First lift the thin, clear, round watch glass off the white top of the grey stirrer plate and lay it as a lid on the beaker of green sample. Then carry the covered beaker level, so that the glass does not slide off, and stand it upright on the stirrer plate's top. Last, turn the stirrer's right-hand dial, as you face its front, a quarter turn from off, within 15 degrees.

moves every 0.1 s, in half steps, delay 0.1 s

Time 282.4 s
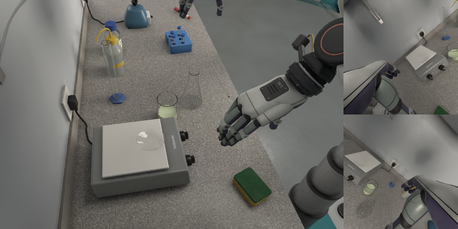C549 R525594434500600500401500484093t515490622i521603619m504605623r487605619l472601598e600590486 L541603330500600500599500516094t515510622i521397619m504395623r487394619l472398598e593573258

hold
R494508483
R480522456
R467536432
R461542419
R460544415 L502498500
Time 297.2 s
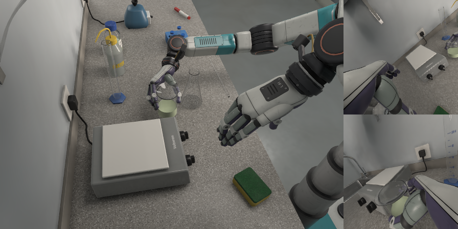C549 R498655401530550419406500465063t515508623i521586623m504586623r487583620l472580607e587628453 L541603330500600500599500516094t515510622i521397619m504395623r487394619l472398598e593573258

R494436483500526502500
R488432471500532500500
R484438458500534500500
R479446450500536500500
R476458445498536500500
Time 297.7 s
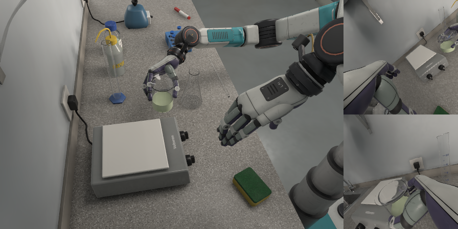C549 R493638391504551414400500495063t515508623i521586623m504586623r487583620l472580607e592626462 L541603330500600500599500516094t515510622i521397619m504395623r487394619l472398598e593573258

R476464439498536500500
R475472435498536500500
R470478431498536500500
R468486428500538500500
R468492426500538500500
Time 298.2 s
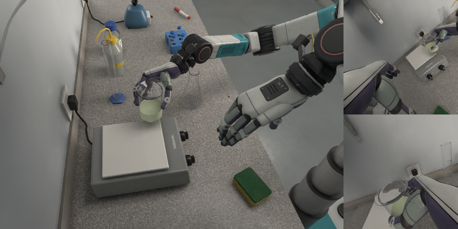C549 R484631373475550417404500529063t515508623i521586623m504586623r487583619l472580607e587632448 L541603330500600500599500516094t515510622i521397619m504395623r487394619l472398598e593573258

R468500426500538500500
R468506426500538500500
R473514433500536498500e489520388
R478518444500530498500e489506417
R487520465500522500500e491500451
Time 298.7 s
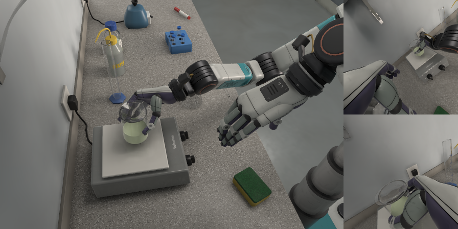C549 R475633355450550429418500558063t515508623i521586623m504586623r487583619l472580607e583639420 L541603330500600500599500516094t515510622i521397619m504395623r487394619l472398598e593573258

R496520482500514500500e497500476
R499520494t502519497
R500520500
R502514502
hold
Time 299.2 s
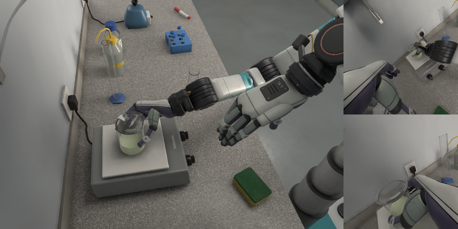C549 R474638353446550432422500563063t516508623i521586623m504586623r487583619l472580607e583639417 L541603330500600500599500516094t515510622i521397619m504395623r487394619l472398598e593573258

hold
R500500500t500514498i500492500m500494499r500497500
Rt500505500i500497500m500498500r500499500
Rt500499500i500501500m500501500r500501500
Rl500501500
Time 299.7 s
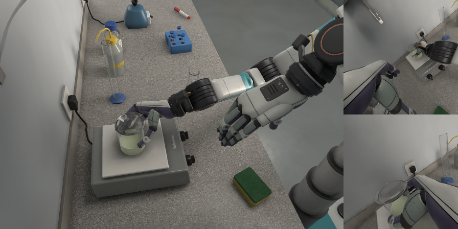C549 R474639353446550432422500562065t516507623i521587623m504587623r487584619l472580607e584640417 L541603330500600500599500516094t515510622i521397619m504395623r487394619l472398598e593573258

Rt500499500i500501500m500501500r500501500l500502500
Rm500501500r500502500
Rt500497500i500503500m500503500r500504500l500504499
Rt499494499i500506499m500506500r500509500l500508498
Rt499492499i500508498m500509500r500510500l501508497
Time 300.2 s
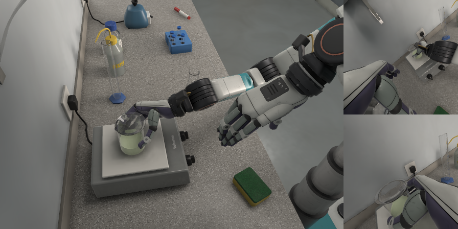C549 R474639353446550432422500562073t516503623i521591622m504590623r487588620l472585606e584640417 L541603330500600500599500516094t515510622i521397619m504395623r487394619l472398598e593573258

Rt499495499i500505499m500506500r500508500l500508497
Rt500498500l500507497
Rt500501500l499505498
hold
hold
